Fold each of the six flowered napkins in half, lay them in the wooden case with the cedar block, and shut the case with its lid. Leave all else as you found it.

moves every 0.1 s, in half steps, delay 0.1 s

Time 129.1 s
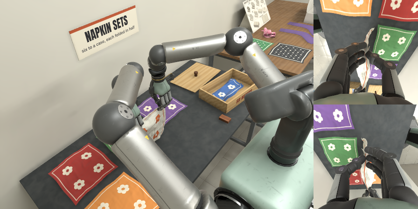C540 R492671453500600500574500432000t500491644i523506646m500508646r477506645e566590435 L460673418500600500426500567000t500508644i523494646m500490646r477494645e469590342

R520464482e514474483 L519464484e517476490
R518470485 L518470485e513482492
R512478489 L511478488e511488495
R509484491 L509484491e511488498
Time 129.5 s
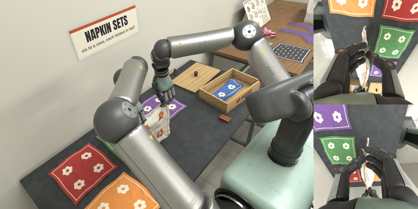C540 R496663449500600500574500432000t500491644i523506646m500508646r477506645e571583432 L464665414500600500426499567000t500508644i523494646m500490646r477494645e472584338

R506492495
L502496497
R502498497
L501498498
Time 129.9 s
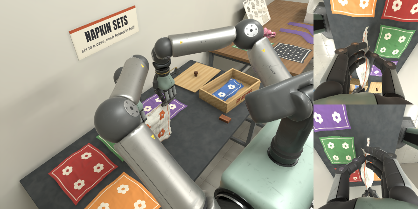C540 R497661449500600500574500432000t500491644i523506646m500508646r477506645e572582431 L464663413500600500426500567000t500508644i523494646m500490646r477494645e473582337

hold
hold
hold
hold
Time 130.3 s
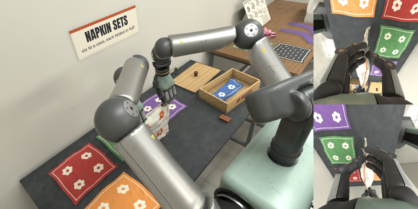C540 R497661448500600500574500432000t500491644i523506646m500508646r477506645e572582431 L464663413500600500426500567000t500508644i523494646m500490646r477494645e473582337

hold
hold
hold
hold
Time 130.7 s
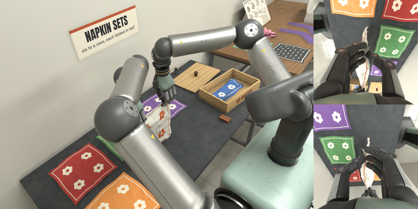C540 R497661448500600500574500432000t500491644i523506646m500508646r477506645e572582431 L464663414500600500426500567000t500508644i523494646m500490646r477494645e473582337

hold
B500498500
B501494499
B502486499
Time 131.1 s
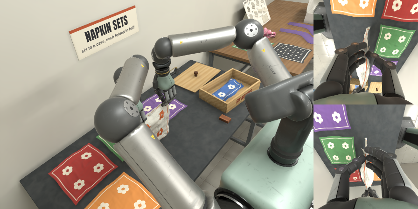C540 R497661449500600500574500432000t500491644i523506646m500508646r477506645e572582431 L465663414500600500426500567000t500508644i523494646m500490646r477494645e474582337

B503479499
B504471498
B505465497
B506458496
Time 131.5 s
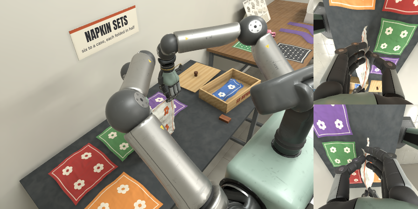C540 R504661457500600500573500432000t500491644i523506646m500508646r477506645e578582438 L471663422500600500426500568000t500508644i523494646m500490646r477494645e479582344

B507453496
B508448496
B509444496
B509439495
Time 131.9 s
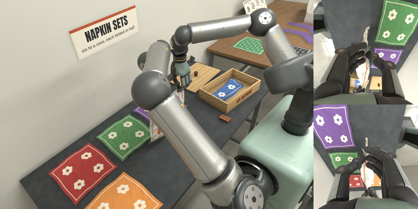C540 R516661472500600500573500431000t500491644i523506646m500508646r477506645e591582454 L484663438500600500427500568000t500508644i523494646m500490646r477494645e491582362

B509435495
B510432494
B510430494
B510430494
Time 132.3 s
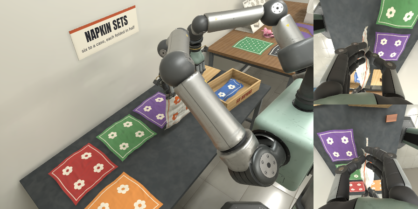C540 R539661499500600500571500430000t500491644i523506646m500508646r477506645e611582476 L505663465500600500428500570000t500508644i523494646m500490646r477494645e509582385

B510428494
B510429495
B510430495
B510432494
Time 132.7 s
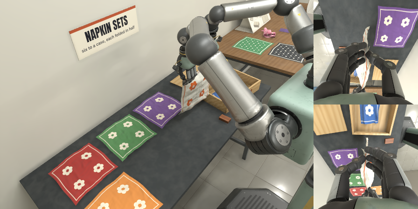C540 R561661524500600500570500429000t500491644i523506646m500508646r477506645e633582500 L527663491500600500429500571000t500508644i523494646m500490646r477494645e530582411

B510433494
B509438495
B508442496
B508446496
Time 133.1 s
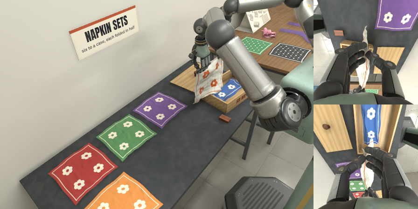C540 R583661547500600500569500428000t500491644i523506646m500508646r477506645e654582522 L548663515500600500431500572000t500508644i523494646m500490646r477494645e549582435

B507452496
B506456496
B505463497
B505469497
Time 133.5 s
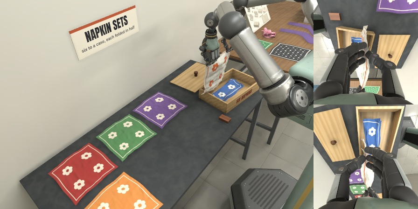C540 R598661564500600500568500427000t500491644i523506646m500508646r477506645e670582538 L563663531500600500431500573000t500508644i523494646m500490646r477494645e564582452

B504476498
B503483499
B501491500
hold
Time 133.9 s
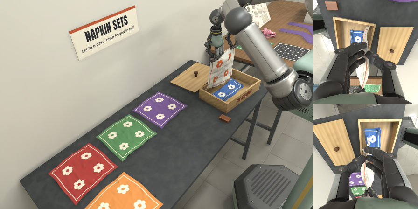C540 R605661571500600500568500426000t500491644i523506646m500508646r477506645e678582547 L570663539500600500432500573000t500508644i523494646m500490646r477494645e572582461

R499498494
hold
hold
L504500501500502500500
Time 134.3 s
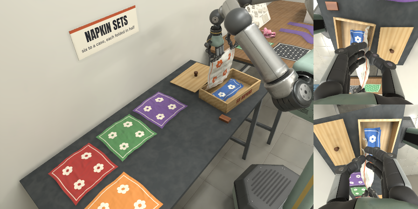C540 R605661570500600500568500427000t500491644i523506646m500508646r477506645e678582547 L569663538500600500432500573000t500508644i523494646m500490646r477494645e572582462

hold
hold
hold
hold
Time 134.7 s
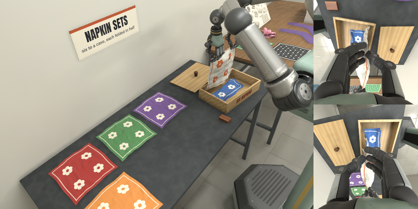C540 R605661571500600500568500426000t500491644i523506646m500508646r477506645e678582547 L570663539500600500432500574000t500508644i523494646m500490646r477494645e572582462

hold
hold
hold
hold
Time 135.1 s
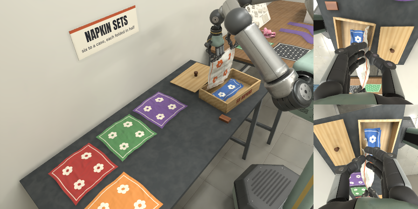C540 R605661571500600500568500426000t500491644i523506646m500508646r477506645e678582547 L570663539500600500432500574000t500508644i523494646m500490646r477494645e572582462

hold
R504500501 L503502502
R508500503500502500500 L504506508500502500500
R510500502500504500500 L506510512500504500500
R512502504500506500500 L508514513500506500500
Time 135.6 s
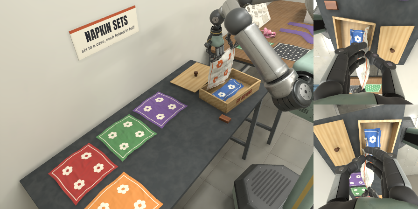C540 R605661571500600500567500426000t500491644i523506646m500508646r477506645e679582548 L570664540500600500433500574000t500508644i523494646m500490646r477494645e573583463

R513504502500506500500 L509518511500506500500
R514508500500506500500 L509522509500506500500
R514516498500506500500 L509526501
R512522494 L509532494500504500500
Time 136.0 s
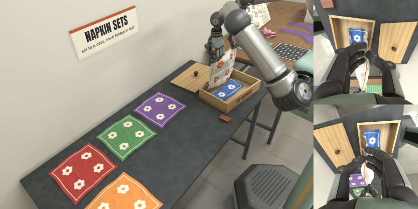C540 R608663572500600500564500423000t500491644i523506646m500508646r477506645e681583549 L572668543500600500436500577000t500508644i523494646m500490646r477494645e573585466

R511528488 L510534490
R510532485 L510532485
R513532482 L513532482
R514530483 L513530482
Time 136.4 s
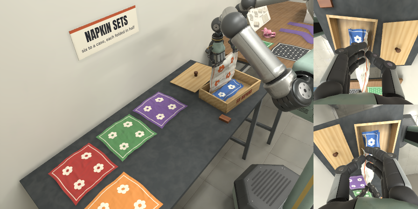C540 R610669570500600500563500422000t500491644i523506646m500508646r477506645e684585553 L574675541500600500437500578000t500508644i523494646m500490646r477494645e570588466

R513528482 L514530483
R514530483 L515530481
R514530483 L514530480
R515528481 L514528480
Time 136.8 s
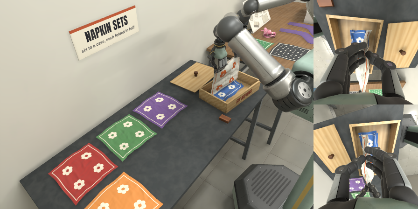C540 R613676567500600500563500422000t500491644i523506646m500508646r477506645e687588557 L576682538500600500437500578000t500508644i523494646m500490646r477494645e566591464

R517528480 L515528481
R517526480 L517528480
R518526478 L518528478
R518526478 L518528478
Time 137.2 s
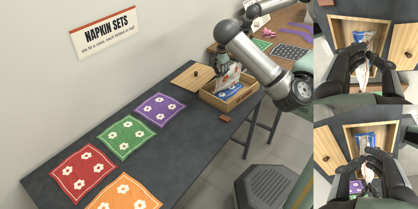C540 R616682563500600500563500422000t500491644i523506646m500508646r477506645e689591560 L579689534500600500438500578000t500508644i523494646m500490646r477494645e562593463

R518528478 L517526475e491508499
R519528477 L518526474e492508497
R520524475 L520524475e491510499
R521524473 L520524475e490514500
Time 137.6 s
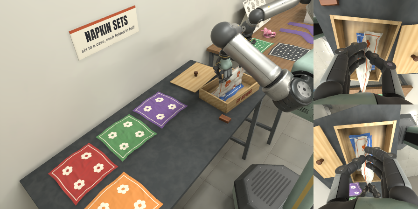C540 R620689559500600500563500422000t500491644i523506646m500508646r477506645e691593562 L583695529500600500438500578000t500508644i523494646m500490646r477494645e560595462

R521524473 L520522475e491512499
R521524473e504506505 L521524473e493512500
R520520475 L521520473
R519516477 L519516477
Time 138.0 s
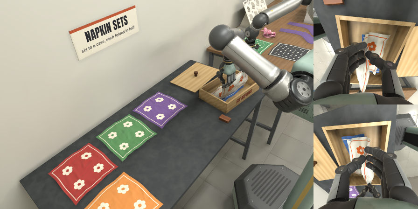C540 R624694553500600500563500422000t500491644i523506646m500508646r477506645e693595564 L587700524500600500438500578000t500508644i523494646m500490646r477494645e558597461

R517514480 L517514480
R514512483 L513510482
R509508487 L510508485
R507504490 L507506490
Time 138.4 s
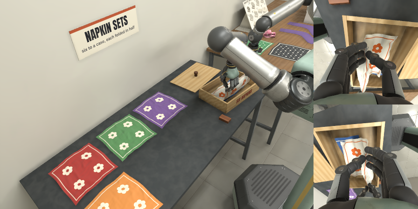C540 R628698549500600500563500422000t500491644i523506646m500508646r477506645e695596565 L591704520500600500438500578000t500508644i523494646m500490646r477494645e557599461

R505502493 L505502493
hold
hold
hold
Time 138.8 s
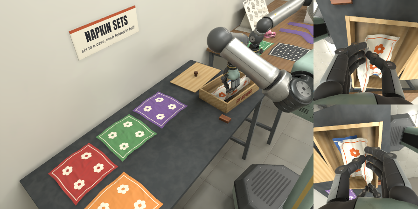C540 R628699548500600500563500422000t500491644i523506646m500508646r477506645e695596565 L592705518500600500438500578000t500508644i523494646m500490646r477494645e556599461

R499502502502500501500 L499502502
R495506504 L497506505502498501500
R491512509503500502500 L491510509
R488516514503500502500 L489512512503500502500
R486518517503500502500 L487514515505500503500
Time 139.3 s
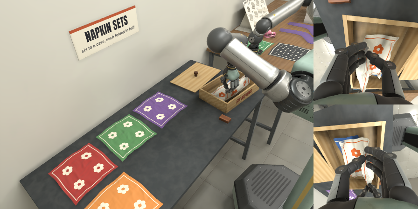C540 R627700549499600501563501422000t500491644i523506646m500508646r477506645e694597566 L591706520500600501437499578000t500508644i523494646m500490646r477494645e556600462

R483520520505500503500 L484516516505500503500
R483522520505500503500 L484516516505500503500
R482524519505500503500 L485518519505500503500
R482524519507500505500 L485518519504500505500
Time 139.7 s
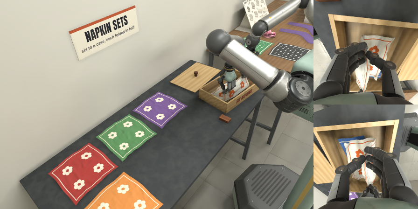C540 R623705554497600504563505422000t500491644i523506646m500508646r477506645e691600567 L587710524497600504437495578000t500508644i523494646m500490646r477494645e556602463

R482524519505500506500 L483516517505500506500
R483524520504500505500 L482516519507500505500
R485522519505500503500e483512500 L483516520505500503500e504508512
R483524517507500505500e481512499 L483516520505500503500
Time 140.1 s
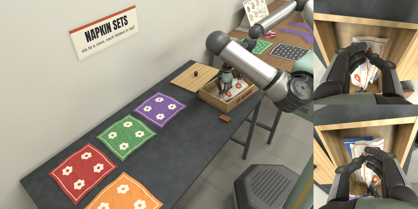C540 R619711559494600507562509422000t500491644i523506646m500508646r477506645e688604568 L583714528494600507437490577000t500508644i523494646m500490646r477494645e556605466

R483522517507500505500e482516502 L482516519507500505500
R485524519505500503500e483518503 L483516517505500503500
R485524519504500505500 L485518519505500503500
R486524517 L486518517505500503500
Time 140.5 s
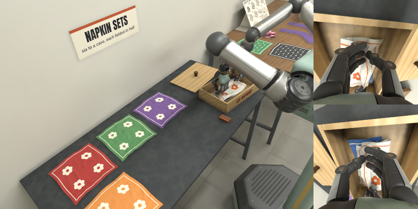C540 R616715562492599511562514423000t500491644i523506646m500508646r477506645e684606568 L580717532492599511438486577000t500508644i523494646m500490646r477494645e557607468

R487518515503500502500 L487514515
R490514508503500502500 L490510510503500502500
R495508504503500502500 L493506507
R499504502 L498502503
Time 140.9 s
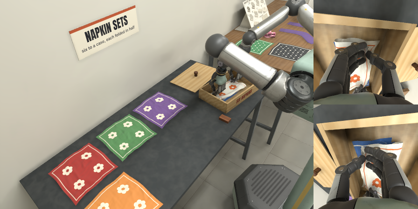C540 R612721567489599513562517423000t500491644i523506646m500508646r477506645e682610568 L576721537490599513438483577000t500508644i523494646m500490646r477494645e557610470

hold
hold
hold
Lt500516501i500497501m500500501r500497501
hold
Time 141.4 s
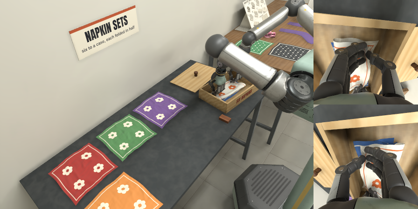C540 R612721567489598514562518423000t500491644i523506646m500508646r477506645e682610569 L576722537489598514438483577000t500508644i523494646m500490646r477494645e557610470

Lt500517501
Lt500518500
Lt500513500
Lt500509500
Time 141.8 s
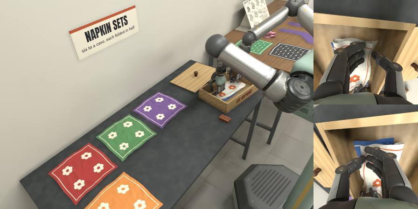C540 R612721567489598514562518423000t500491644i523506646m500508646r477506645e682610569 L576722537489598514438483577017t500525645i523491646m500490647r477491646e557610470

hold
hold
hold
Rt500494500i500503501m500502501r500504501
hold
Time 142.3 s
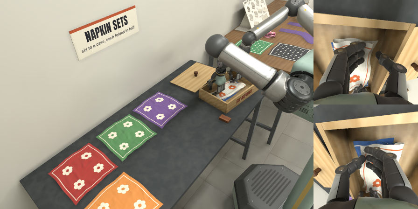C540 R612721567489598514562518423000t500491644i523506646m500508646r477506646e682610569 L576722537489598514438483577026t500534645i523491646m500490647r477491646e557610470

Rt500494500r500503501
Rt500493500m500501500
Rt500492501
Rt500492501
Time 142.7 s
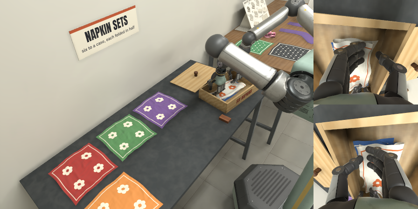C540 R612721567489598514562518423008t500484644i523509646m500510647r477509647e682610569 L576722537489598514438483577026t500534645i523491646m500490647r477491646e557610470

Rt500492501
Rt500492500
Rt500492500
Rt500492500
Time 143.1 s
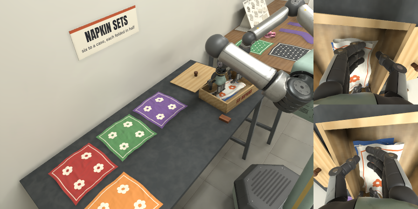C540 R612721567489598514562518423017t500475645i523509646m500510646r477510647e682610569 L576722537489598514438483577026t500534645i523491646m500490647r477491646e557610470

Rt500492500
Rt500494500
R501496498 L501496498
R501484498498500499500 L500484500498500499500
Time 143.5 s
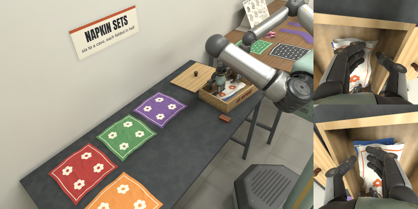C540 R612721567489598514562518423025t500467645i523509646m500510646r477510647e682610569 L576722537489598514438483577026t500534645i523491646m500490647r477491646e557610470

R501468498497500498500 L500466500497500498500
R501452498495500497500 L500450500495500497500
R501442498492500494500 L500440500492500494500
R503436500491500491500 L500434500490500493500
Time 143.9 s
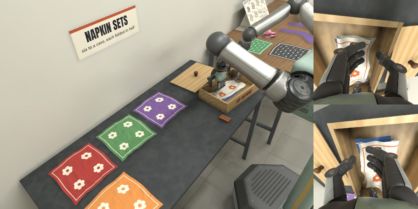C540 R612714567491599511562514423026t500466645i523509646m500510646r477510647e683607568 L576714538491599511438486577026t500534645i523491646m500490647r477491646e557607469

R503434500491500491500e500466483 L501432498491500491500e516466494
R504436501491500491500e500466483 L501434498491500491500
R507436500490500493500e501472484 L502436497490500493500
R507444500492500494500 L504446498492500494500
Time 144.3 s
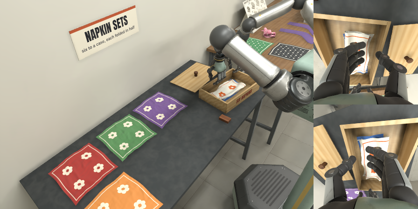C540 R613700567497600504563505422026t500466645i523509646m500510646r477510647e685600565 L576700537497600504437495578026t500534645i523491646m500490647r477491646e560599467

R506458502495500494500 L504460498493500495500
R503478500 L501478498
hold
hold
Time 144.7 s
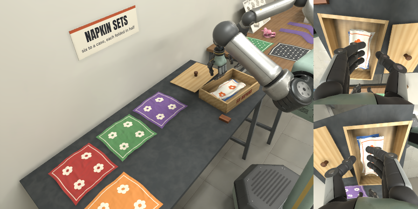C540 R614693568500600500563500422026t500466645i523509646m500510646r477510647e685596562 L576693537500600500437500578026t500534645i523491646m500490647r477491646e563596466

hold
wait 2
R501498498 B501502500
B503510502
B505520505
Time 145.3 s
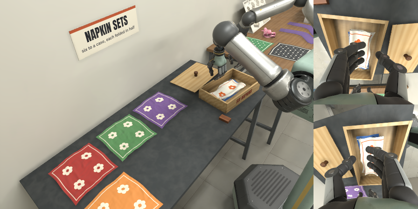C540 R614693568500600500563500422026t500466645i523509646m500510646r477510647e685596562 L576693537500600500437500578026t500534645i523491646m500490647r477491646e563596466

R496498495500500500500 B508531508
B511540510
R495498494 B513548512
B514555513
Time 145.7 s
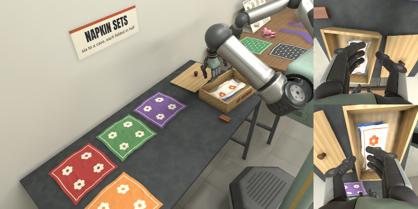C540 R600693561500600500565500424026t500466645i523509646m500510646r477510647e671596557 L563693530500600500435500576026t500534645i523491646m500490647r477491646e550596458

B515559514
B517563515
B517564516
B517564516
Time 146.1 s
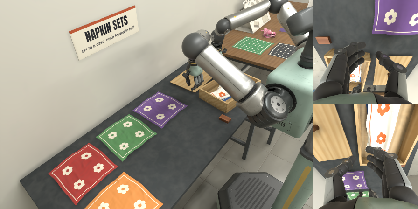C540 R571693547500600500568500426026t500466645i523509646m500510646r477510647e642596546 L535693514500600500432500574026t500534645i523491646m500490647r477491646e526596442

B516563516
B515558515
B514552513
L507496500 B512546512
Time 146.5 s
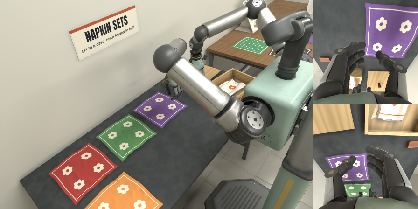C540 R540693529500600500571500430026t500466645i523509646m500510646r477510647e612596532 L506693495500600500429500570026t500534645i523491646m500490647r477491646e501596423

B510538509
B508528507
B505518504
hold
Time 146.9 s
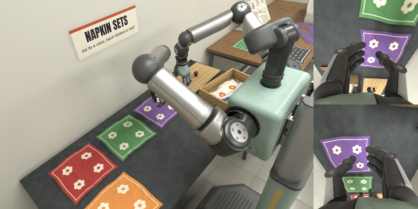C540 R522693519500600500573500432026t500466645i523509646m500510646r477510647e593596523 L489693483500600500427500568026t500534645i523491646m500490647r477491646e485596411

hold
hold
hold
hold
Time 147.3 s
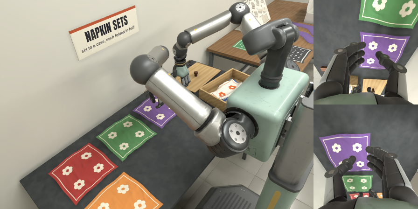C540 R520693517500600500573500432026t500466645i523509646m500510646r477510647e592596522 L488693482500600500427500568026t500534645i523491646m500490647r477491646e484596410

hold
hold
hold
hold
